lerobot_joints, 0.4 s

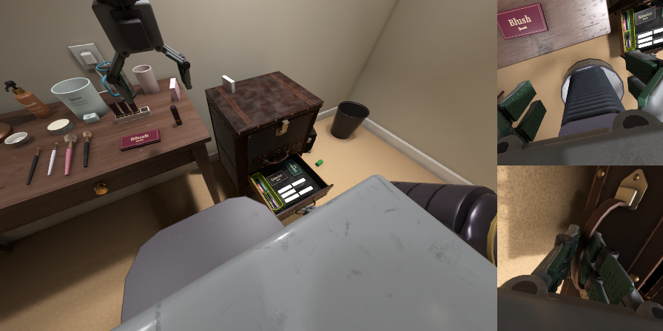R joints -50 18 19 101 57 -23 -127, 250 -487 291, 61 -1 -79, 79 -1 61, 14. L joints 122 17 -95 85 120 -97 69, 506 -34 957, 0 0 -100, 0 -100 0, 112. Torso joints 74. Camera 89 -38 1151, 54 -29 -79, -48 -88 0
{"right_j1.pos": -50.5, "right_j2.pos": 17.9, "right_j3.pos": 18.9, "right_j4.pos": 101.1, "right_j5.pos": 56.7, "right_j6.pos": -22.6, "right_j7.pos": -126.9, "right_grip.pos": 13, "left_j1.pos": 121.6, "left_j2.pos": 16.6, "left_j3.pos": -94.9, "left_j4.pos": 85.1, "left_j5.pos": 119.9, "left_j6.pos": -96.9, "left_j7.pos": 69.0, "left_grip.pos": 100, "t1.pos": 73.6}

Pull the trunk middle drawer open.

{"right_j1.pos": -53.8, "right_j2.pos": 19.6, "right_j3.pos": 18.0, "right_j4.pos": 101.5, "right_j5.pos": 60.6, "right_j6.pos": -19.7, "right_j7.pos": -129.1, "right_grip.pos": 37, "left_j1.pos": 121.6, "left_j2.pos": 16.6, "left_j3.pos": -94.9, "left_j4.pos": 85.1, "left_j5.pos": 119.9, "left_j6.pos": -96.9, "left_j7.pos": 69.0, "left_grip.pos": 100, "t1.pos": 73.6}
